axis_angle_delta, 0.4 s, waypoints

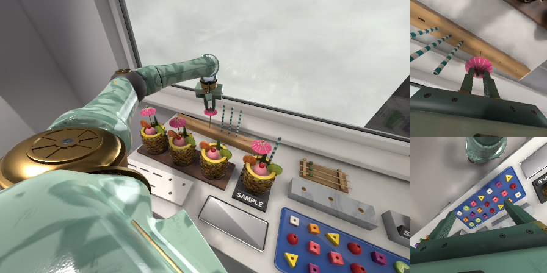R 375 -165 251, 0 1 -100, 0 100 1, 110. L 526 554 166, 18 12 -98, -60 80 -1, 22. Base. Head 52 42. Camera 108 66 568, 46 58 -68, 78 -62 0

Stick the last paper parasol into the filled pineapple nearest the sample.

right position: 0.0 0.0 0.0
left position: 0.0 0.0 0.1; rotation: -0.21 -0.96 0.18 0.1; gripper: 0.1
base: 0.0 0.0 0.0
head: -0.1 0.0
